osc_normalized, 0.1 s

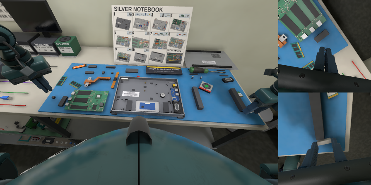R 329 -454 41, 1 0 -100, 7 -100 0, 33. L 397 365 100, 0 0 -100, -57 82 0, 4. Base. Head 0 52. Camera 105 0 441, 62 0 -78, 0 -100 0

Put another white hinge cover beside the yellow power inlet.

[0.031, 0.053, 0.071, -0.014, 0.003, -0.001, 0.62, 0.000, 0.000, 0.000, 0.000, 0.000, 0.000, 0.88, 0.000, 0.000, 0.000, 0.000, 0.000]
